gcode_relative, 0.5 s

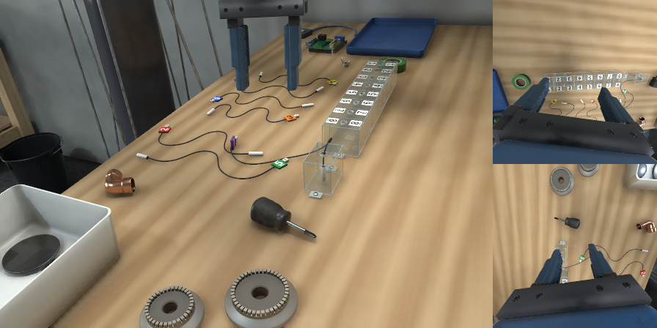R 581 -164 182, 8 -13 -99, -81 -58 1, 51. L 540 210 215, 12 -8 -99, 17 -98 10, 94. Base. Camera 949 -502 369, -67 53 -52, 66 74 -10

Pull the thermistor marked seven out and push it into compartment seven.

T1 G91 G1 X4.4 Y90.0 Z-44.8 A-9.8 B-5.9 C-6.7 S30.2
